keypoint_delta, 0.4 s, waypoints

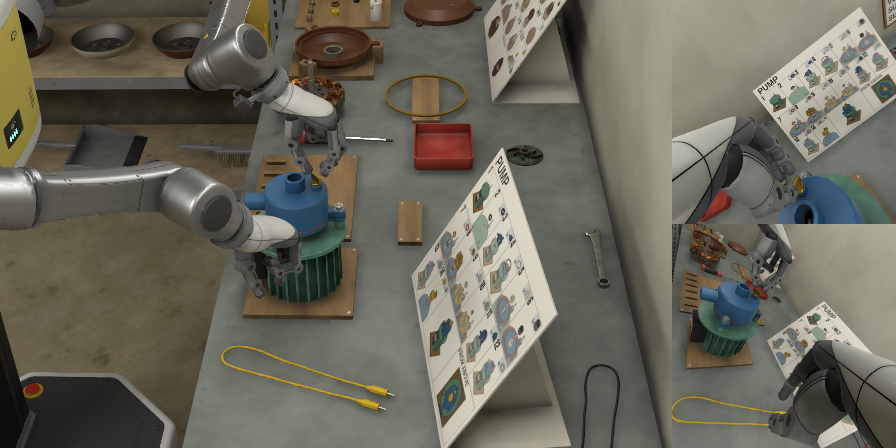R -140 1021 1252, 0 100 0, 75 0 66, 9, tips 16 32 134, 17 69 136, 7 47 81, -11 44 71. L -76 1002 1530, 0 100 -1, -100 0 -2, 11, tips 17 -38 134, 25 -65 135, 7 -65 135, -10 -44 71. Base. Camera 1246, -2 59 81, 100 4 0

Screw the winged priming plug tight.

R500500500504500503497500497t500500500i500500500m500500500r500500499 L498507498501501488503500518t500504501i500500500m500499501r500500500 B500500500
